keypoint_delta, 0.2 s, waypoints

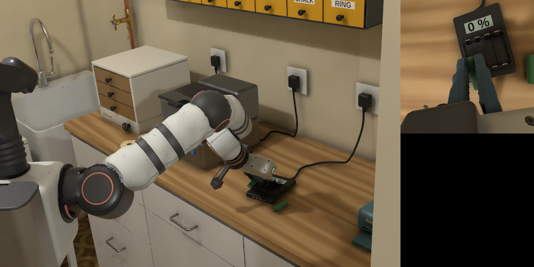R 80 750 1313, 39 79 47, 77 0 -63, 12. Camera 809, -4 42 91, 100 9 0

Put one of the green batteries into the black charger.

R500500499510500493491500509
